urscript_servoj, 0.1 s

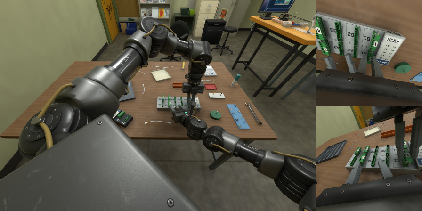R joints 68 -6 -106 85 6 -32 -96, 502 280 42, 44 84 -32, 86 -50 -12, 49. L joints 102 23 -122 73 -67 34 1, 582 233 51, -20 -16 -97, 65 -76 0, 14. Torso joints 675. Camera 107 51 549, 49 45 -74, 68 -74 0
servoj([1.1852, -0.1013, -1.8557, 1.4781, 0.1095, -0.5672, -1.6736]) # right
rq_move(142) # right
servoj([1.7847, 0.3974, -2.1231, 1.2721, -1.1744, 0.5848, 0.0161]) # left
rq_move(222) # left
set_torso([0.675])

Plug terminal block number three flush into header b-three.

servoj([1.1714, -0.1069, -1.8494, 1.4435, 0.0469, -0.5373, -1.6263]) # right
rq_move(140) # right
servoj([1.8218, 0.3897, -2.1255, 1.2555, -1.2073, 0.6258, -0.0018]) # left
rq_move(255) # left
